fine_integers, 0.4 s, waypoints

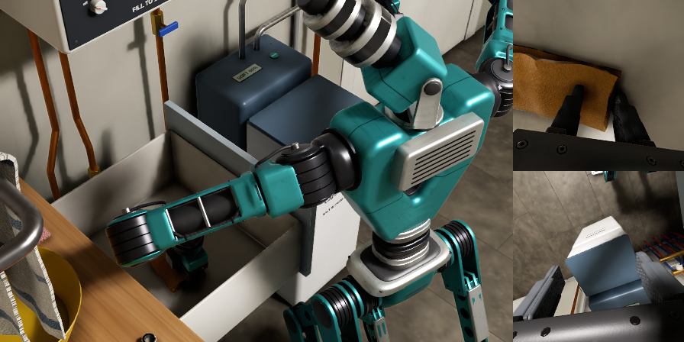R 380 -195 1018, 0 0 -100, 0 100 0, 94. L 303 346 649, 13 1 -99, -99 -3 -13, 40. Camera -669 788 2041, 59 -38 -71, -54 -84 0
37971,-19513,101834,4,31410,6,9400,30319,34567,64854,-21870,21202,-1341,3997

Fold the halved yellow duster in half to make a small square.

38012,-19478,101811,5,31413,2,9400,30295,34585,64661,-22039,21188,-1151,3432
